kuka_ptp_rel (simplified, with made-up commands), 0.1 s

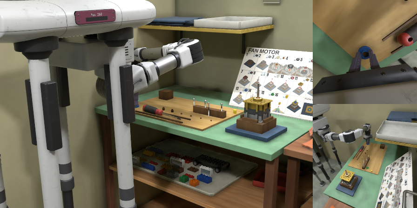R joints 18 103 -95 108 -78 82 -63, 629 279 812, -1 0 -100, -48 -88 1, 24. Torso joints 520. Base. Camera -696 -983 1309, 73 62 -27, 64 -77 -2

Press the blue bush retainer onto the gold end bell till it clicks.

GRIP(18.1)
